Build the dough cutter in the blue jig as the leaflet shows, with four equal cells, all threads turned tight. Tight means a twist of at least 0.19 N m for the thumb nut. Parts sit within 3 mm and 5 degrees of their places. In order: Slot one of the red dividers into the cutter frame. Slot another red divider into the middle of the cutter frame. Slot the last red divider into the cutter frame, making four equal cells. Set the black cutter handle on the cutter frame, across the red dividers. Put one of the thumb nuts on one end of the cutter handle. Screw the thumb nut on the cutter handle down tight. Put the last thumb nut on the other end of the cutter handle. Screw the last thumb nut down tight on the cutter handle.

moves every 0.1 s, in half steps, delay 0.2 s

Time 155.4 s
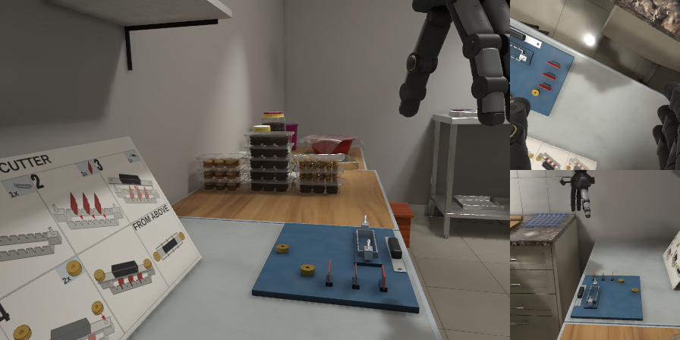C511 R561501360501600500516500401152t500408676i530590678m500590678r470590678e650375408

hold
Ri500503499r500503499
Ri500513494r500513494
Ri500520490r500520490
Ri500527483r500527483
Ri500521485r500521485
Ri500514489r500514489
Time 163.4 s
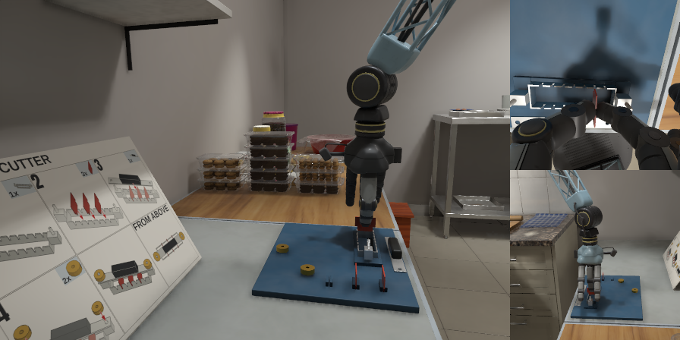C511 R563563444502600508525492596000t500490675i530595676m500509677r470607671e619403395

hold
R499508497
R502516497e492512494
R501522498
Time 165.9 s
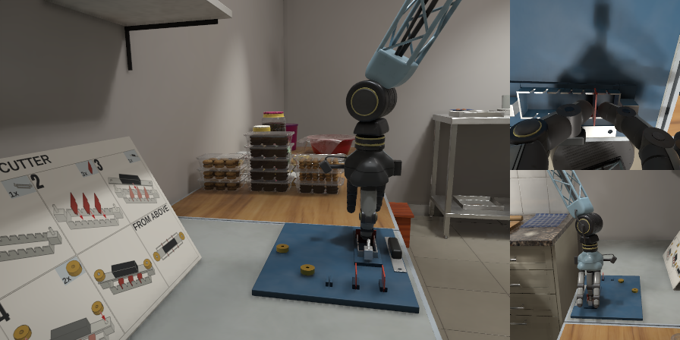C511 R563568444502600508524491597006t500484676i530611667m500514678r470616665e617405395

R471460421500428500500i500507495r500509492
R466478410502414501500i500504497
R464492409502412501500r500505496
R466498410501414498500r500504497
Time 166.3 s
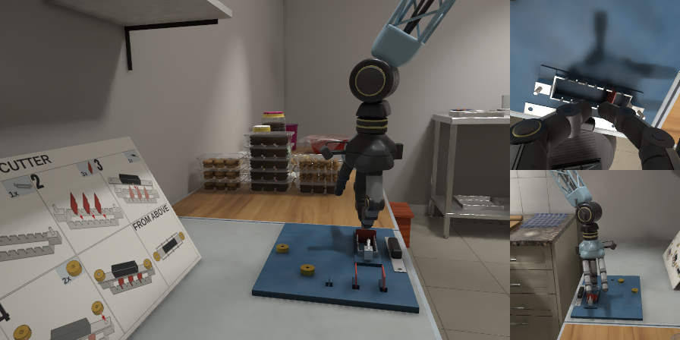C511 R559559432499600509485491598006t500484676i530624657m500514678r470621661e624398393

R467500416500420500500i500503497r500502498
R470502425500428500500r500501499
R474502430500434500500
R474506430500436500500r500502498
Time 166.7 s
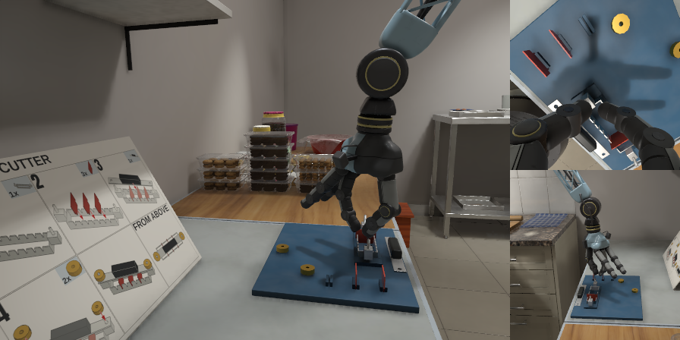C511 R551558413494600507430490571006t500484676i530621660m500514678r470624658e624398393

R475512440499444502500
R482520455497456501500i500504496
R490518472497472501500
R496510488
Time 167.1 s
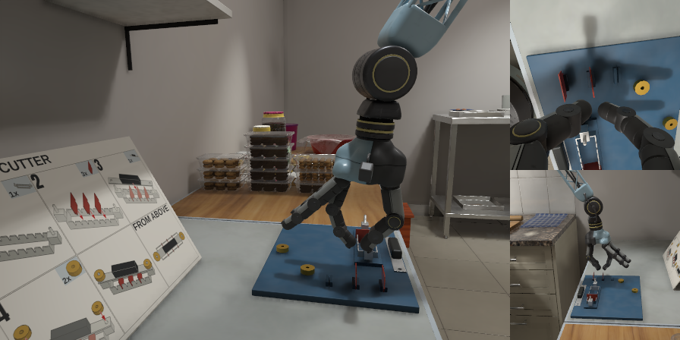C511 R546560399491600504406490533006t500484676i530622660m500514678r470623658e622400394

hold
hold
R501500503500500500500
R501508503t500498500m500502500
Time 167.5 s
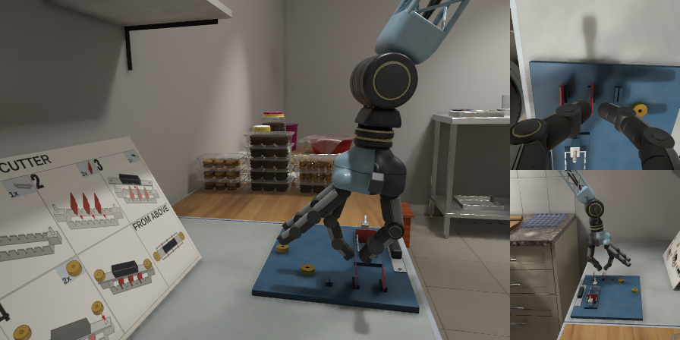C511 R545562397491600502404490525006t500484676i530622660m500514678r470623659e621401395

R501524503
R499534502500502500500
R499534502
R500524500
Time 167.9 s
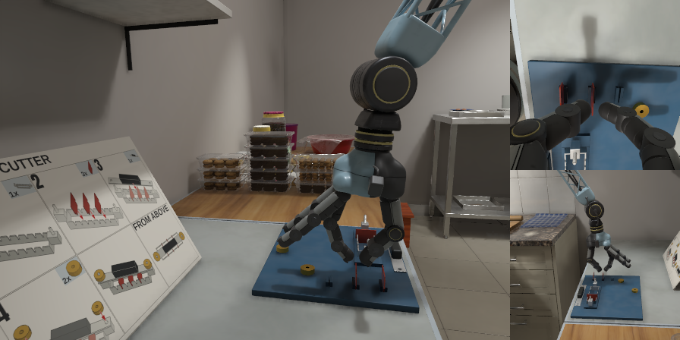C511 R545565397491600502404491525009t500483676i530622660m500515678r470623659e619403395

R500512500
R500502500
hold
hold
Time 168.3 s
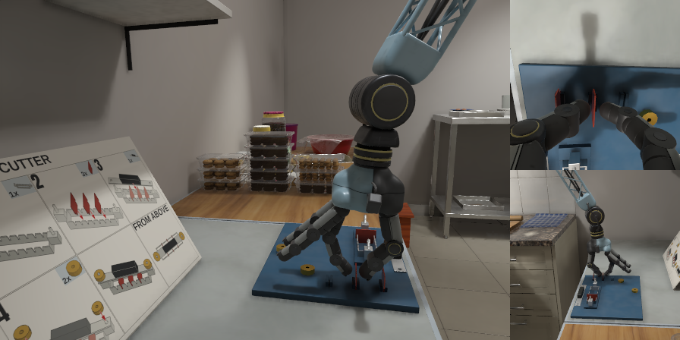C511 R545570397491600503404491525010t500482676i530622660m500516678r470623659e617405395

Rt500504500i500503497m500497500r500502498
Rt500505500m500495500
Rt500505500m500495500
Rt500505500m500495500
Rt500505500m500495500
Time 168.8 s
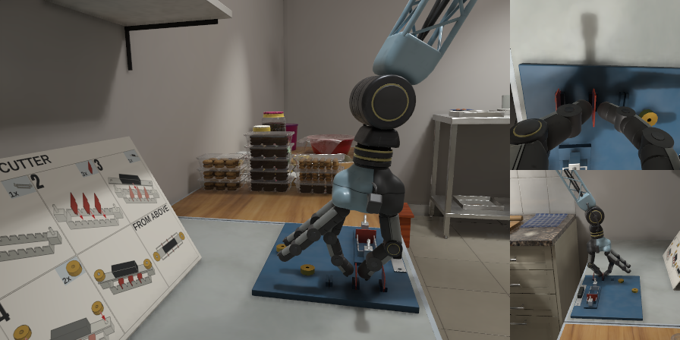C511 R545570397491600502404490526004t500485676i530621660m500512678r470622659e617405395

Rt500503499i500503497m500495498r500502498
Rt500506497i500499500m500490495r500498501
Rt500509495i500496504m500485492r500494505
R500490500i500494505m500487494r500492506
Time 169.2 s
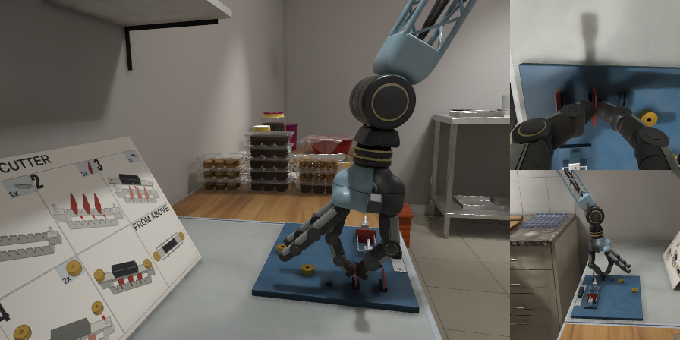C511 R545570397491600502404490526000t500488676i530619662m500509678r470621661e617405395

R500470500t500509496i500494504m500486494r500494504
R505448511500510500500i500494504r500496503
R511430527500530500500i500494504r500499500
R521436545500554500500i500493505r500501499
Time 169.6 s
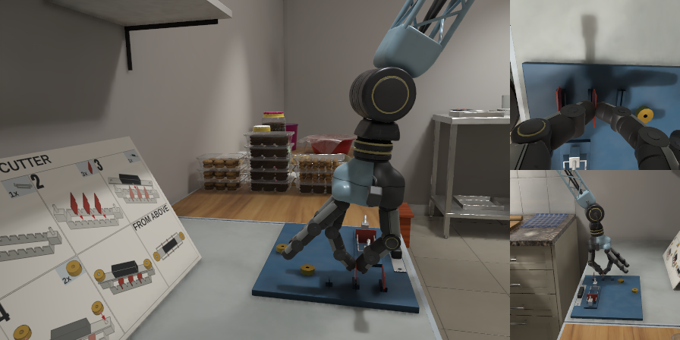C511 R545564398491600503405490528000t500489675i530611668m500509677r470607671e620401395

R527458564500574500500i500493504
R532484574498584499500i500497502r500495503
R532496579498588499500
R532500579501588498500i500498501r500495503
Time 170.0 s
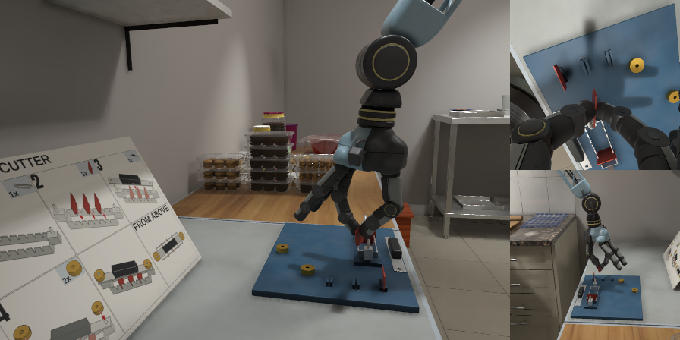C511 R550554411493600506430490571000t500489675i530604673m500509677r470607670e627395392

R532502579501588498500i500499500r500497502
R530510578500588500500
R532522579500586500500i500498501
R526534563501570498500i500496502r500500499
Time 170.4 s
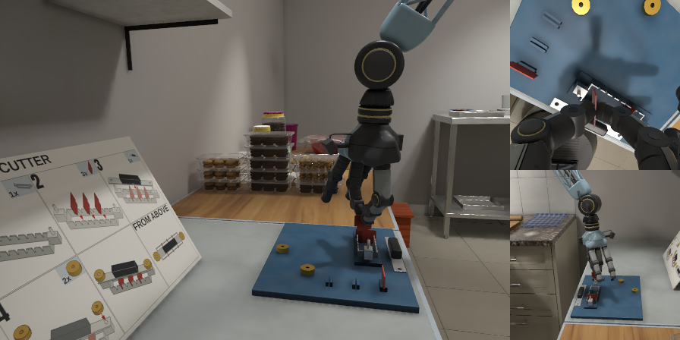C511 R557555427499600509489491599000t500489675i530603673m500509677r470602674e626397390

R515540539503542499500
R507534519503520499500i500497501r500499500
Ri500497501r500496502
R500502500500500500500i500497501r500494503
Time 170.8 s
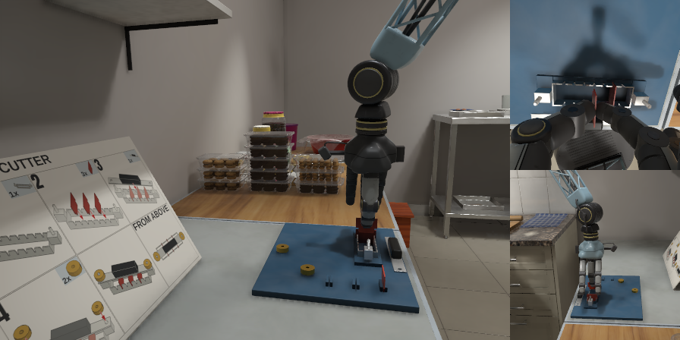C511 R561562437503600509525490596000t500489675i530599674m500509677r470601673e620404389

Ri500496502
hold
R498506499
R498516496
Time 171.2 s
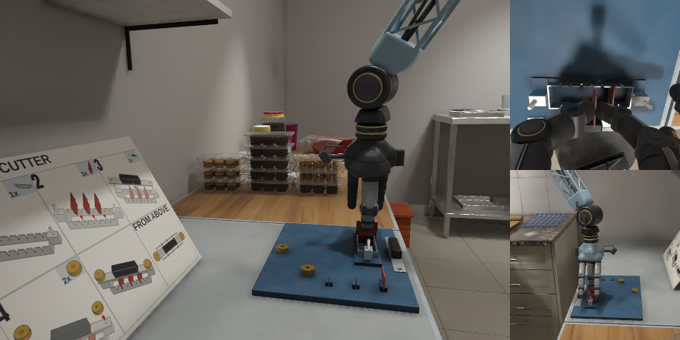C511 R561563437503600509525490596000t500489675i530595676m500509677r470596676e620404389

R499526497
R501528498
R500522500
R500510500
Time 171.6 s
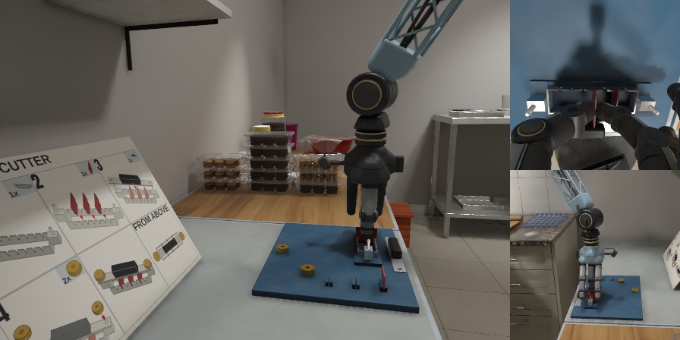C511 R561567437503600509525490596000t500489675i530594677m500509677r470596676e617407389

hold
hold
hold
Rt500505498m500493497
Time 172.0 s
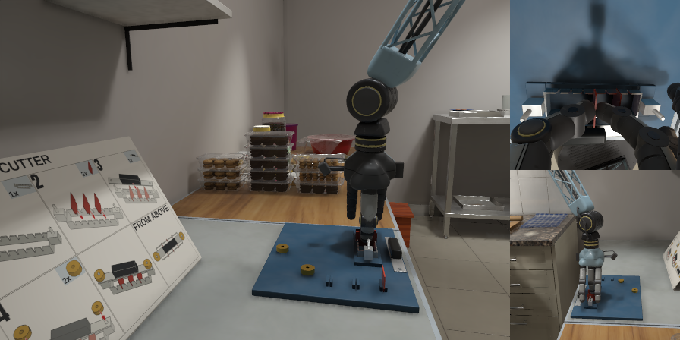C511 R561569437503600509525490596000t500489675i530594677m500509678r470596676e617408390

Rt500499500m500499500
Rm500501500
Rt500499500
Rm500501500
Rt500499500
Rt500497499m500502499
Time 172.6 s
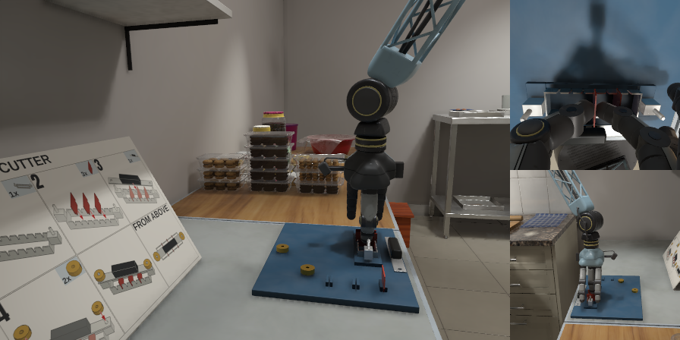C511 R561569437503600509525490596000t500487676i530594677m500510678r470596676e617408390

hold
Rt500498500i500506497m500502500r500505497
Ri500517491r500517490
R500490500500498500500i500519489m500502501
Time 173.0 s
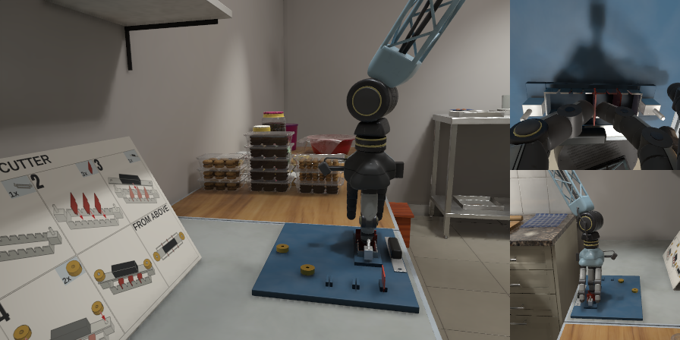C511 R561569437503600509525490596004t500485675i530595677m500512677r470596676e617408390

R499470497i500516490r500516490
R498456482499480502500i500513490r500513491
R494452451497450501500i500510491r500511491
R492462430498426499500i500507494r500507494
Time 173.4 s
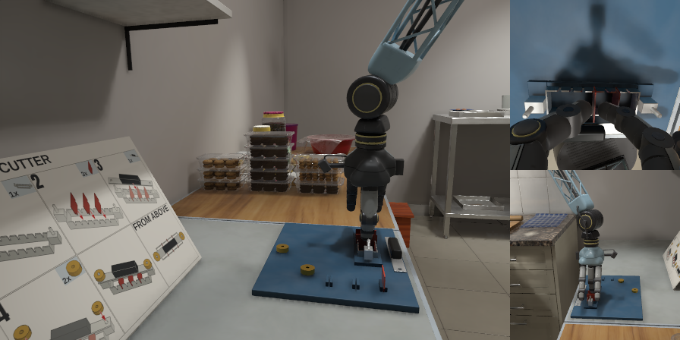C511 R561566436503600509524490597006t500484676i530613666m500514678r470613666e618406389

R490480421498416499500i500505496
R491494420498414499500
R490498421497416498500r500505496
R492500425497420498500
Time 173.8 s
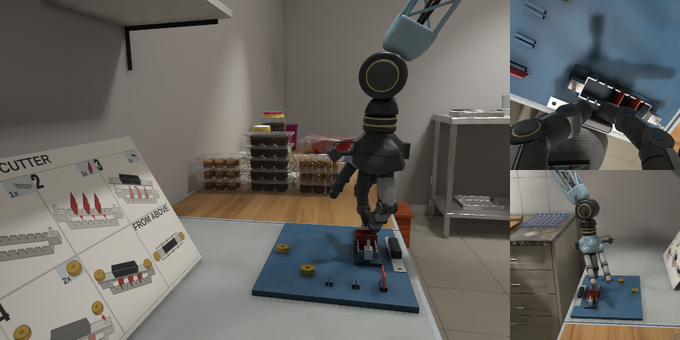C511 R559558421498600508468492595006t500484676i530625657m500514678r470621660e626396391

R491500434498428499500r500502498
R490502438498434499500
R490506438497436498500
R492514447497442498500
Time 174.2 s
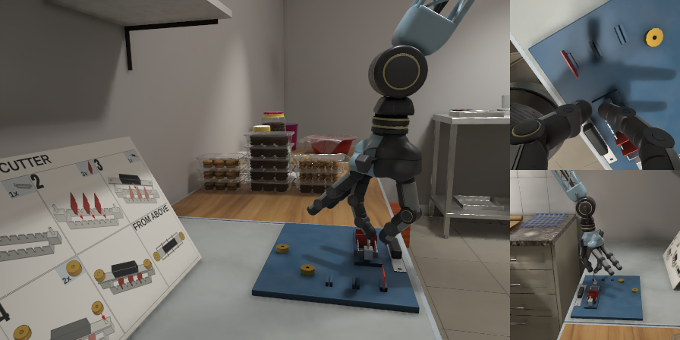C511 R557558406495600504422494562006t500484676i530625657m500514678r470624657e627395394

R495520461498456499500
R498518474500472500500
R499510487
hold
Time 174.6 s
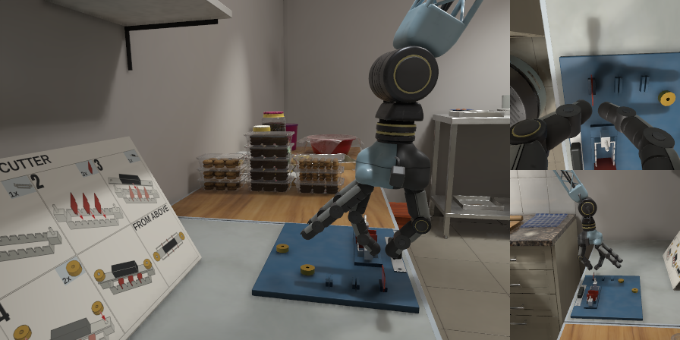C511 R556561395496600502404495527006t500484676i530625657m500514678r470624657e624397395

hold
R499516502t500498500m500502500
R499530502
R500536500t500498500
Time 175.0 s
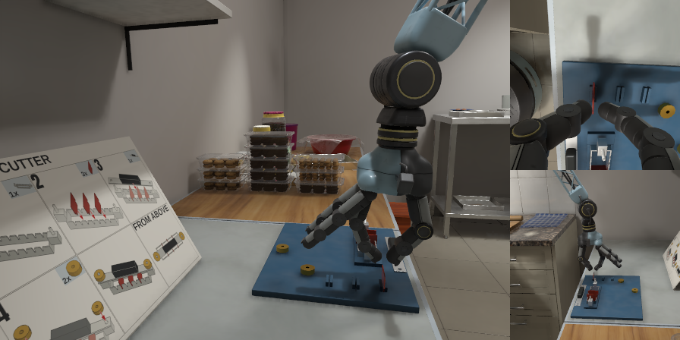C511 R556562394495600501403495525006t500484676i530625657m500514678r470624657e623398395

R500530500
R502518501
R500506500
hold
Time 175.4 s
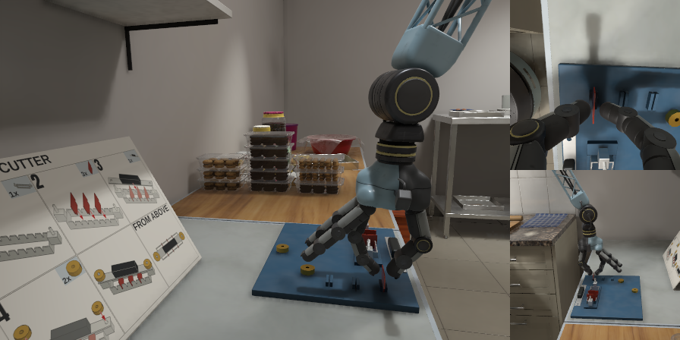C511 R556569395496600501403495525010t500482676i530625657m500516678r470624657e620402395

R500500500
Rt500501500m500498500
Rt500504500m500495500
Rm500495500
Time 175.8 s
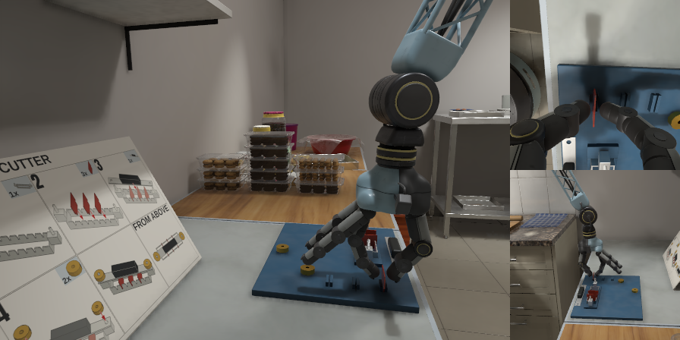C511 R555570395495600501403495525010t500482676i530625657m500516678r470624657e620402395

Rt500504500m500495500
Rt500504500m500495500
Rt500504500m500496500
R500496500t500499500m500499499
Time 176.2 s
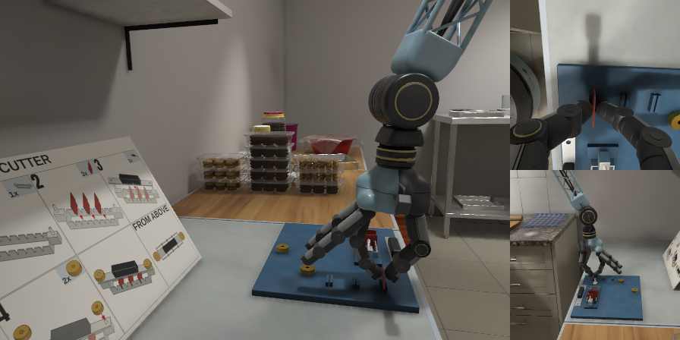C511 R555570395495600501403495525001t500486676i530625657m500510678r470624657e620402395

R500480500t500503499i500499501m500494497r500499501
R501460503500504500500t500506497i500495504m500488494r500494505
R502438516498520499500t500509496i500491507m500485494r500493506
R505430532498542499500i500492506m500487494r500492506e543460490
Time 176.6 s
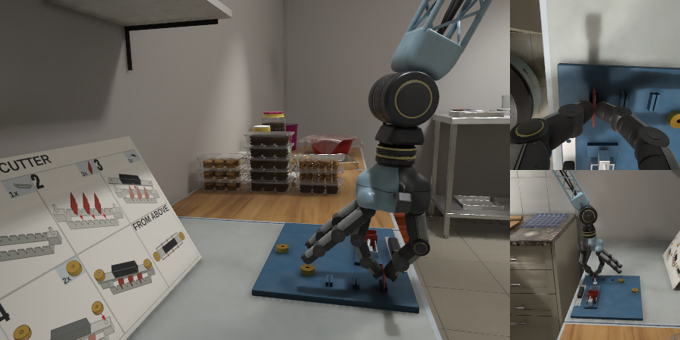C511 R555568395495600501403495525000t500487676i530625657m500509678r470624657e621401395

R507446550500564500500t500509496i500492506m500487494r500492506e534472482
R508472560500580500500i500492505r500492506
R507492569501588498500i500492505r500492505
R506498571500588500500i500492505r500492505
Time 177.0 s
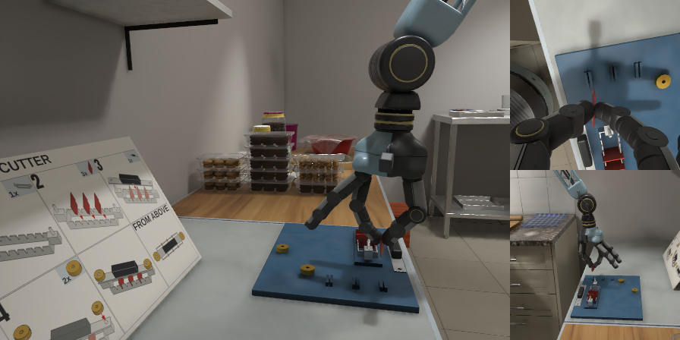C511 R556555401496600502415495552000t500488675i530615665m500507678r470615665e628393394

R508500568500588500500i500492505r500492505
R507504569500588500500i500492505r500492505
R506516567500586500500i500491504r500493504
R506528564500580500500
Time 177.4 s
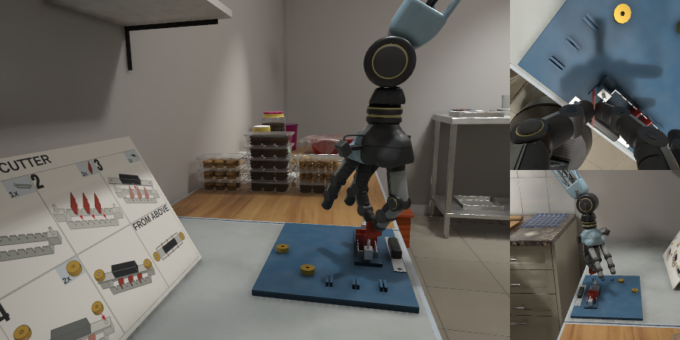C511 R558554418499600504472496596000t500488675i530604672m500507678r470604672e627395390

R505538547501556498500i500495502
R502538526500530500500
R502524508502512501500
Rr500498500
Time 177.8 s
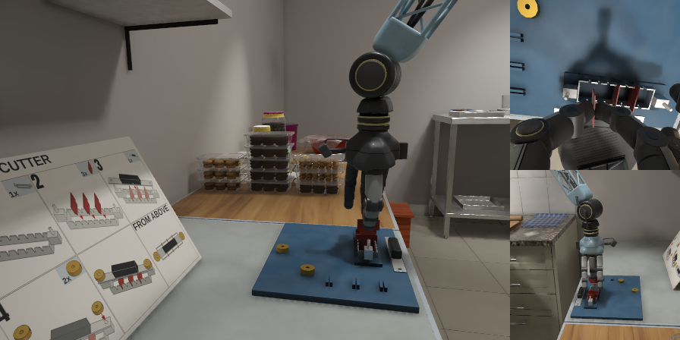C511 R559560428501600504520496598000t500488675i530596675m500507678r470599675e622401390

R501500498
Rr500498501
R500502500r500498501
R502512501
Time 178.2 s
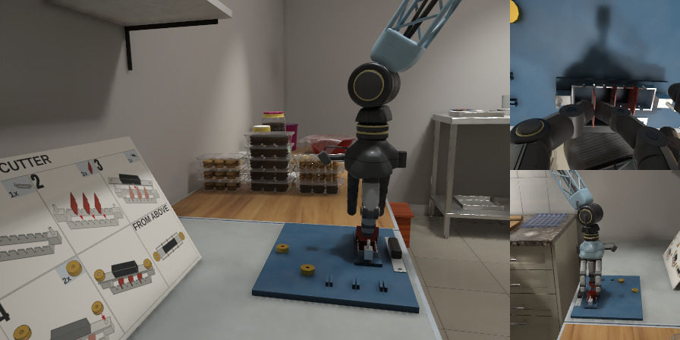C511 R559563429501600504525495597000t500488675i530595676m500507678r470597675e621403389

R502522501
R500526500
R500524500
R500516500
